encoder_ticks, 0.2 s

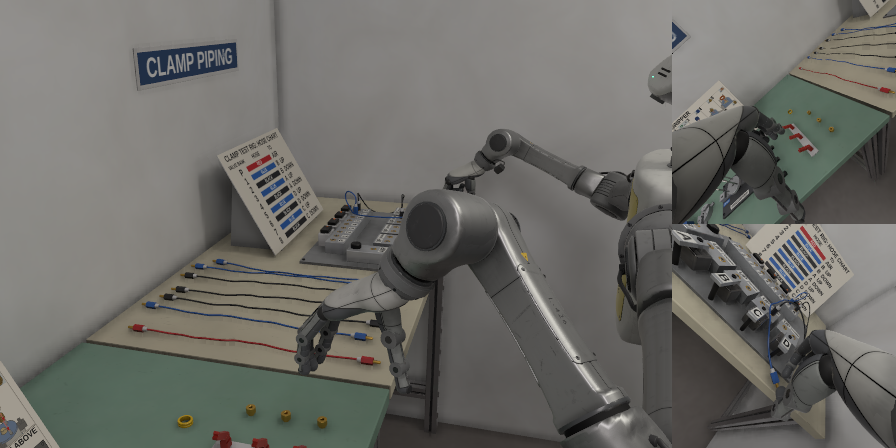R joints 16 67 12 77 -109 71 149, 603 -614 920, 8 -16 -98, 97 25 4, 5, tips 17 34 121, 19 65 123, 6 47 80, -11 43 71. L joints -12 70 48 135 81 -96 27, 403 528 1052, 0 0 -100, -100 0 0, 104, tips 9 10 133, 25 -112 135, 7 -113 135, -11 -113 131. Torso joints 649. Base. Camera 120 1146 1469, 43 -85 -32, -89 -45 -1
2229,2806,2187,2921,805,2859,3746,5,17,34,121,19,65,123,6,47,80,-11,43,71,1914,2845,2590,3582,2970,950,2354,104,9,10,133,25,-112,135,7,-113,135,-11,-113,131,649,0,0,2048

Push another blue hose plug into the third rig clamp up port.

2253,2798,2174,2895,771,2858,3841,7,17,34,123,18,67,124,6,47,80,-11,43,72,1914,2844,2591,3582,2971,950,2354,104,9,10,133,25,-112,135,7,-113,135,-11,-113,131,649,0,0,2048
